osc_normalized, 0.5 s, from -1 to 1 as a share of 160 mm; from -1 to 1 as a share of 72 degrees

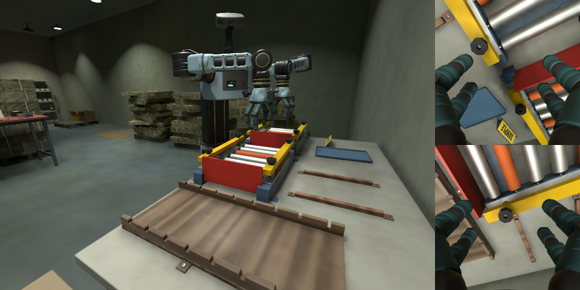R 535 -239 242, -1 1 -100, -6 100 1, 74, tips 19 -45 131, 19 45 131, -19 45 131, -19 -45 131. L 407 50 240, 0 0 -100, -100 6 0, 75, tips 18 46 131, 19 -45 131, -19 -45 131, -19 45 131. Base. Camera 1033 -791 379, -78 55 -28, 58 81 -3

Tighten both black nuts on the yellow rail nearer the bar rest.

done
